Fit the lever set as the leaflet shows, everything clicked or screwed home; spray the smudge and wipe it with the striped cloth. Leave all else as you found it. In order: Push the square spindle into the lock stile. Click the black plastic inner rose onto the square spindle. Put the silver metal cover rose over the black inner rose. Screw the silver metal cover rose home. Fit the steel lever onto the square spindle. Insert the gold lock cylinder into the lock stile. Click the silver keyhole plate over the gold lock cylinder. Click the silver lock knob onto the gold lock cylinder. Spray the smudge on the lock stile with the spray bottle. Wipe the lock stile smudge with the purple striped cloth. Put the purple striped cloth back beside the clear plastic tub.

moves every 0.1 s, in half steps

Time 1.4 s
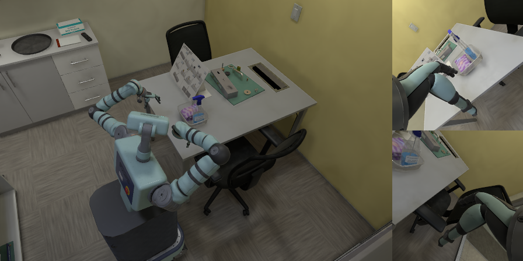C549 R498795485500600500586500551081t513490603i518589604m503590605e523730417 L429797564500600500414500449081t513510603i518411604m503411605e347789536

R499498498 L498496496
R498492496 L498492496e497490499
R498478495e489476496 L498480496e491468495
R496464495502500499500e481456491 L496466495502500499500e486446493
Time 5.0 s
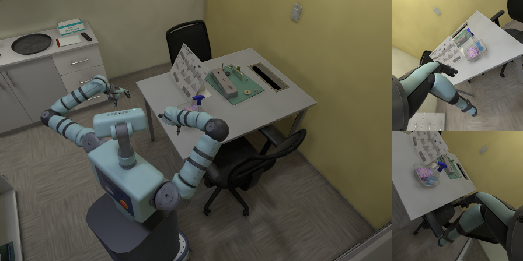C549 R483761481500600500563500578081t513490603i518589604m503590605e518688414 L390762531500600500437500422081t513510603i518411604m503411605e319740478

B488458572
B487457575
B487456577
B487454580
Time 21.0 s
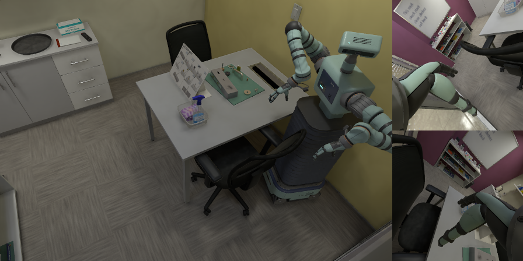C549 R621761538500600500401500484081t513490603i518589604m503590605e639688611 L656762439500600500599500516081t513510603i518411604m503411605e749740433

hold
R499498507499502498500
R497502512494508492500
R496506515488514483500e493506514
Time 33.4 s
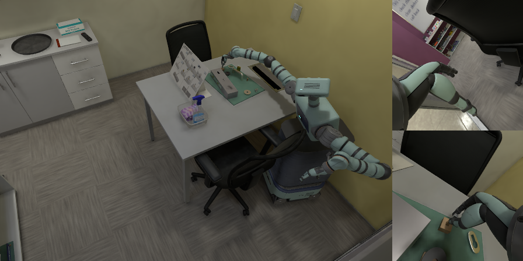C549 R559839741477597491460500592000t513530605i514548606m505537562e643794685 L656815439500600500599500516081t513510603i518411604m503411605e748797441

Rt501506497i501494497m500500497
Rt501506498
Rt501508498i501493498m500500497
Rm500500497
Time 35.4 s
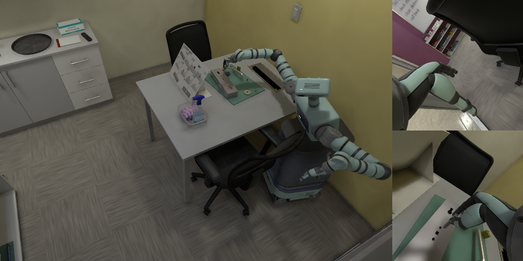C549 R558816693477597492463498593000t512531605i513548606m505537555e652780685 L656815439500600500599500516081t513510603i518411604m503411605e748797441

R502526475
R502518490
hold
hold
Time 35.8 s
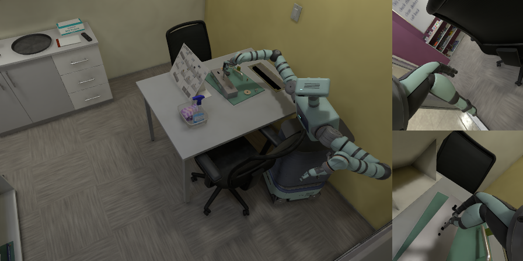C549 R557820690477597492463499593000t512531605i513548606m505537555e651780685 L656815439500600500599500516081t513510603i518411604m503411605e748797441

hold
hold
hold
hold
R504506500501508502500
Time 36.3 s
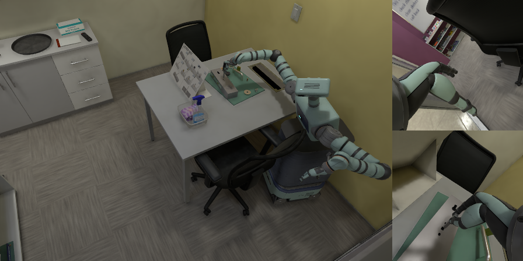C549 R557820690477597492463499593000t512531605i513548606m505537555e651780685 L656815439500600500599500516081t513510603i518411604m503411605e748797441

R504516500501514502500
R503518501501512502500
R502516499503508501500
R502510499
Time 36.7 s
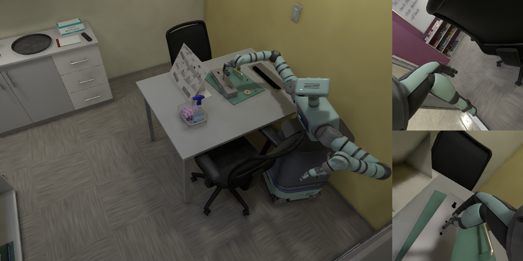C549 R558824690475597494470498595000t512531605i513548606m505537555e649782685 L656815439500600500599500516081t513510603i518411604m503411605e748797441

R503506501
hold
hold
hold
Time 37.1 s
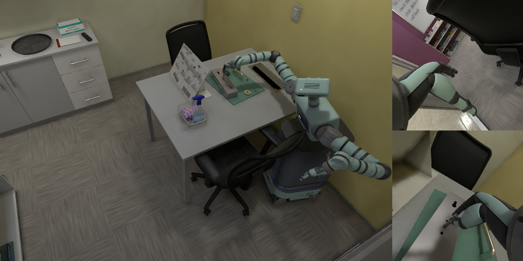C549 R558826690475597495471497596000t512531605i513548606m505537555e649783686 L656815439500600500599500516081t513510603i518411604m503411605e748797441

R502510499
R502522499
R503522501
R502516499
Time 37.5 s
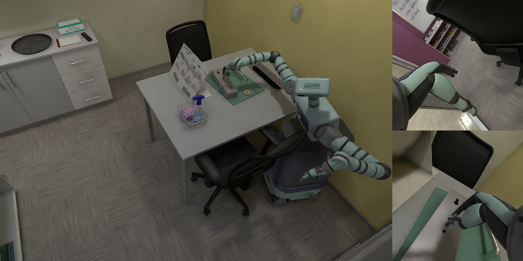C549 R558830690475597495471497596000t512531605i513548606m505537555e649783686 L656815439500600500599500516081t513510603i518411604m503411605e748797441

R502512499
R502508499
hold
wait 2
Rt501503499i501496499
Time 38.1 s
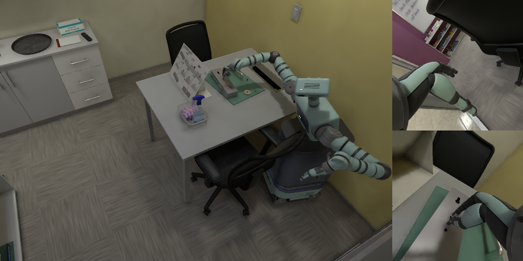C549 R557832690475597495471497596000t512531605i513548606m505537555e649784686 L656815439500600500599500516081t513510603i518411604m503411605e748797441

Rt499500500i500499500
Rt500499500i500501500
R503494501
R503486501
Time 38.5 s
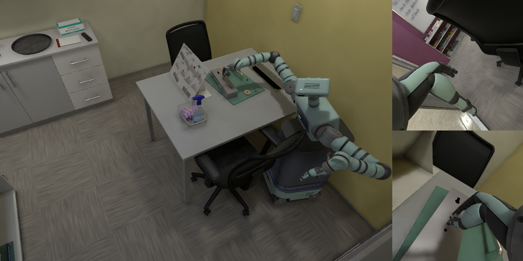C549 R558832690475597495471497596001t512530605i513549606m505537554e649784686 L656815439500600500599500516081t513510603i518411604m503411605e748797441

R502476499t500499500i499501500
R502468499t500494500i499507500m500500502
R503464501m500498503
R503476501i500504500m500500506
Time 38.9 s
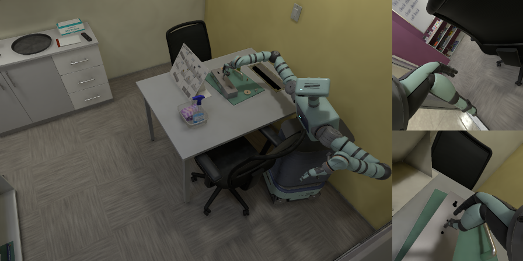C549 R558826690475597495471497596007t512525605i513554606m505536557e649783686 L656815439500600500599500516081t513510603i518411604m503411605e748797441

R503490501
hold
Rt501500500m500500502
Rm500500502
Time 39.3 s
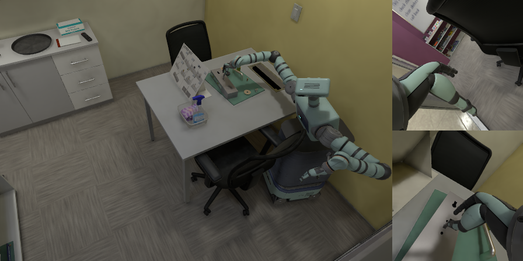C549 R558825690475597495471497596009t512524605i513555606m505536561e649783686 L656815439500600500599500516081t513510603i518411604m503411605e748797441

hold
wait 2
Ri500501500
Rt500494501i500508501m499500506
Rt499482502i501519502m499506523
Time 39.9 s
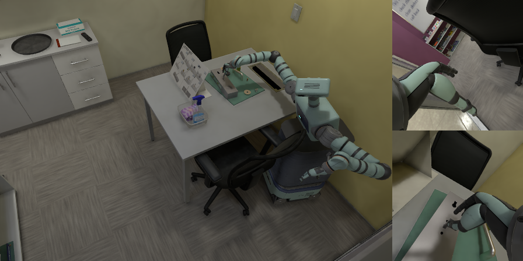C549 R558825690475597495471497596013t513522605i513559606m505536565e649783686 L656815439500600500599500516081t513510603i518411604m503411605e748797441

Rt500472500i503527500m498528539
Rt500471497i506526497m500548536
Ri505517496m501541521
Ri504509498m501528505
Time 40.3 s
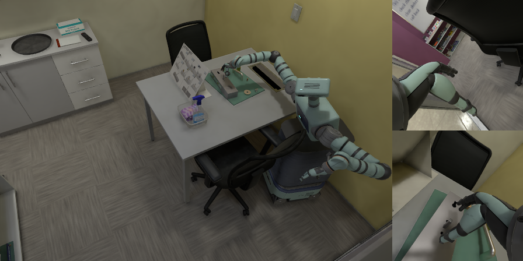C549 R558825690475597495471497596078t513492604i518587605m505579606e649783686 L656815439500600500599500516081t513510603i518411604m503411605e748797441

Rm501514500
hold
Rt500503501i501497501m500499500
R509502509499492498500t500510501i500492501m500495499
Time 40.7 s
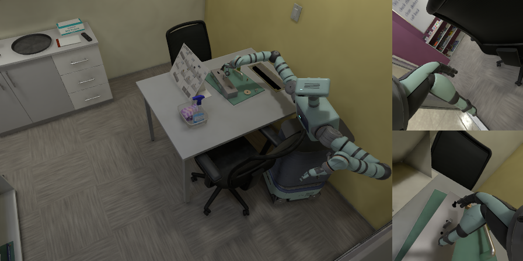C549 R558826690476597495470497595081t513491603i520588605m505587606e649783686 L656815439500600500599500516081t513510603i518411604m503411605e748797441

R518508525501478493500m500491500
R528514538502466490500t500507501i500494500m500495500
R534520546504458489500i500499500m500499500
R537522551506454489500i500498500m500498500e536468497
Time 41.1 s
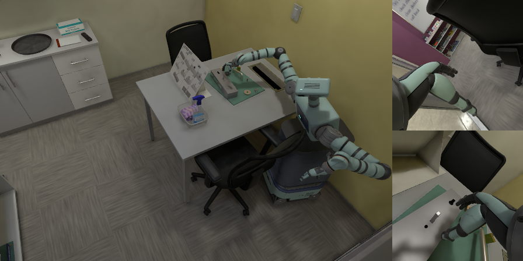C549 R563829698484598492449498586068t513499604i520580605m505581605e657775685 L656815439500600500599500516081t513510603i518411604m503411605e748797441

R538524555506450489500
R538526555508448490500
R538526555511450491500
R536524550511454491500
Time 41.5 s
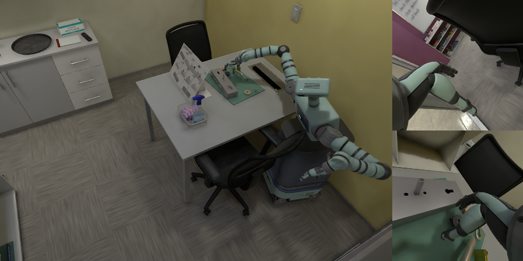C549 R573837711496600495418499557067t513500605i520579605m505579605e662770685 L656815439500600500599500516081t513510603i518411604m503411605e748797441

R531524543510460493500
R527524534509468496500
R520522524507476497500
R511512515503486497500
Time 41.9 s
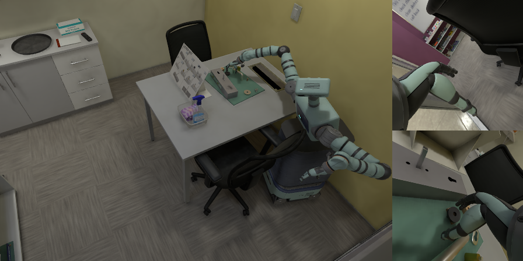C549 R577842718499600500408500538067t513500605i520579605m505579605e664772686 L656815439500600500599500516081t513510603i518411604m503411605e748797441

R504504505501494497500
hold
R504496498
hold
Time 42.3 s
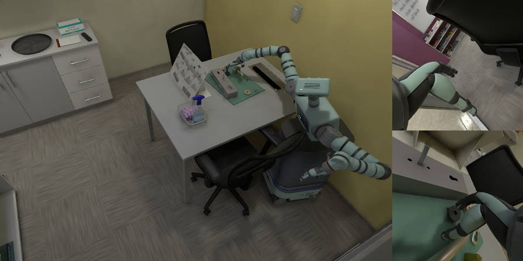C549 R578843719500600500407500537067t513500605i520579605m505579605e663773686 L656815439500600500599500516081t513510603i518411604m503411605e748797441

hold
R482506515
R465518529
R465526529499500503500
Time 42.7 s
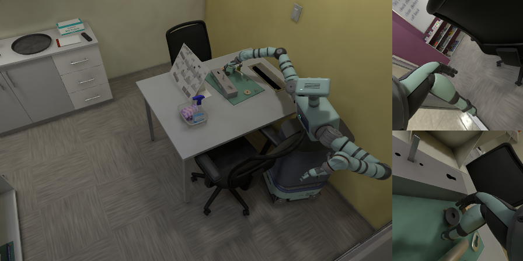C549 R573846723500600500407501537067t513500605i520579605m505579605e659777687 L656815439500600500599500516081t513510603i518411604m503411605e748797441

R474526525
R487522515
R497520503
R502510499
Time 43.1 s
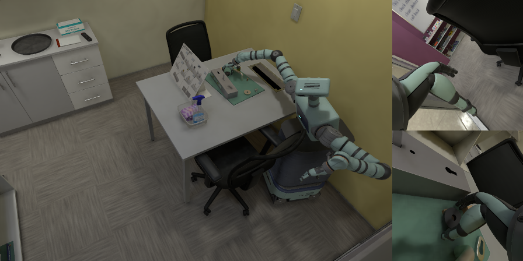C549 R570851725499600500407500537067t513500605i520579605m505579605e654782687 L656815439500600500599500516081t513510603i518411604m503411605e748797441

hold
hold
Rt500502500i500497500m500497500
Rt500507500i500491500m500492500
Rt500511500i500488500m500488500
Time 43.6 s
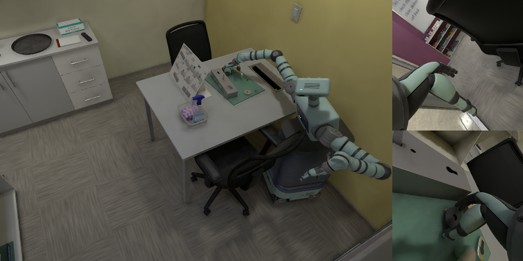C549 R570851725499600500407500537058t513503605i520574605m505574605e654782687 L656815439500600500599500516081t513510603i518411604m503411605e748797441

Rt500511500i500488500m500488500
Rt500510500i500495500m500495500
Rt500503500i500495500m500495500
Rt500499500i500499500m500499500
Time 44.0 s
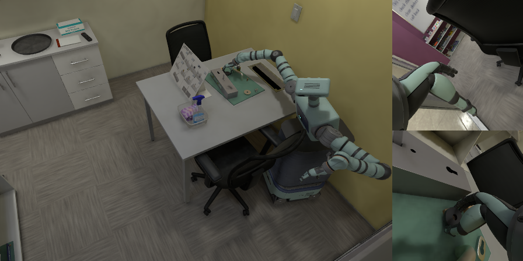C549 R570851725499600500407500537042t513511605i520566605m505566606e654782687 L656815439500600500599500516081t513510603i518411604m503411605e748797441

Rt501504499i500496499m500496499
Rt501510499i500495500m500496499
Rt501512498i500495499m500495498
Rt501513498i499493499m500493498
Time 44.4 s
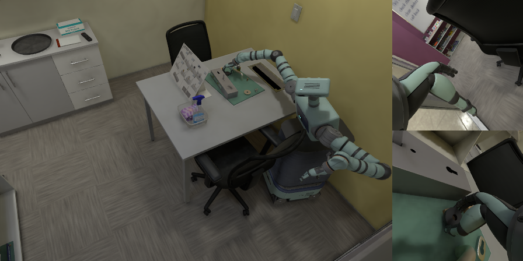C549 R570851725499600500407500537040t513512604i520565605m505564605e654782687 L656815439500600500599500516081t513510603i518411604m503411605e748797441

Ri499492499m500493499
hold
hold
R502470499
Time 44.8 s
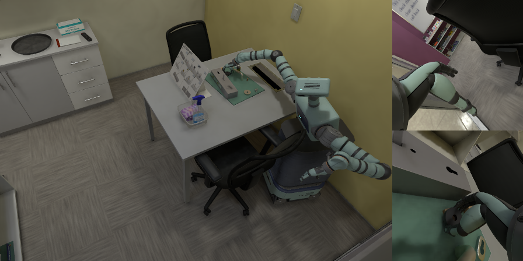C549 R570851725500600500407500537040t513512604i520564605m505564605e654782687 L656815439500600500599500516081t513510603i518411604m503411605e748797441

R499442494
R493426479500502500500
R486420465500506500500
R481426449500510500500
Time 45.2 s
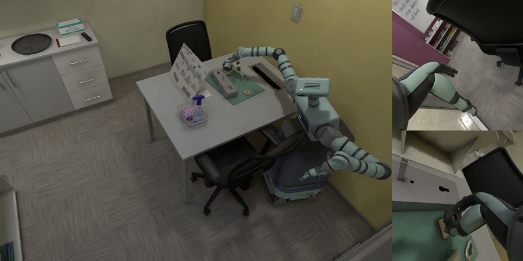C549 R568837721499600500408500539040t513512604i520564605m505564605e657778687 L656815439500600500599500516081t513510603i518411604m503411605e748797441

R474432439500510500500
R471440432500512500500
R469448428498512501500
R468456425498512501500
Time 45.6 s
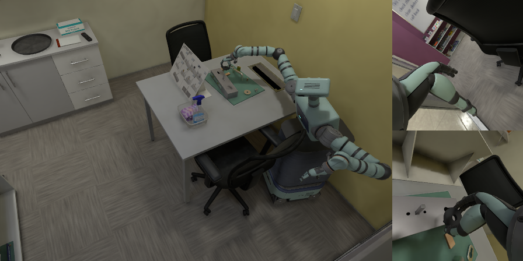C549 R560823704499600500412500548040t513512604i520564605m505564605e656777686 L656815439500600500599500516081t513510603i518411604m503411605e748797441

R468464425500514500500
R470480430500512500500
R476496443499510503500
R487512462
